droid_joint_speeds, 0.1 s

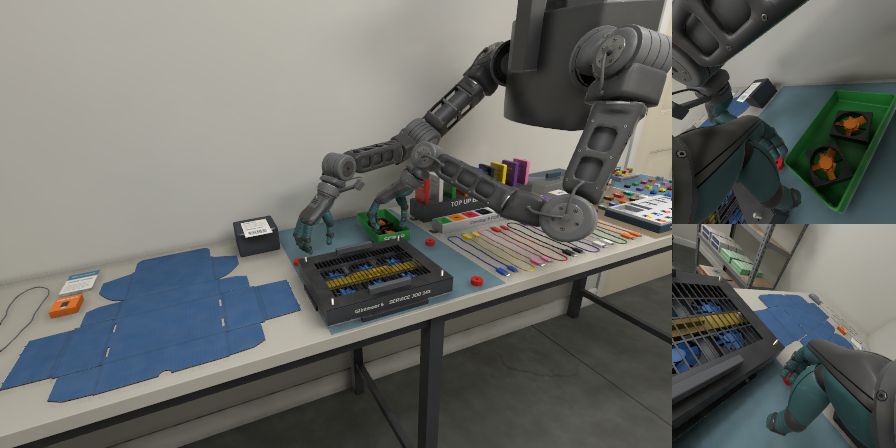R joints 47 1 -46 55 30 -54 3, 665 26 848, -1 -1 -100, 84 54 -1, 54, tips 15 12 125, 21 81 125, 4 81 125, -12 82 122. L joints 17 13 -49 109 0 -80 35, 453 -19 869, 0 1 -100, -96 29 0, 54, tips 15 -12 124, 21 -81 125, 4 -82 125, -12 -81 122. Torso joints 400. Base. Camera 712 952 1292, -10 -92 -38, -99 13 -6

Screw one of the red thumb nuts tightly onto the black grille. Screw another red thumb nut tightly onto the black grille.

[0.01, -0.01, 0.00, -0.02, 0.00, 0.01, -0.01, 0.43, 0.000, 0.000, 0.000, 0.000, 0.000, 0.000, 0.000, 0.000, 0.000, 0.000, 0.000, 0.000, 0.00, 0.00, 0.00, -0.02, 0.00, 0.02, 0.00, 0.43, 0.000, 0.000, 0.000, 0.000, 0.000, 0.000, 0.000, 0.000, 0.000, 0.000, 0.000, 0.000, 0.001, 0.000, 0.000, 0.00]
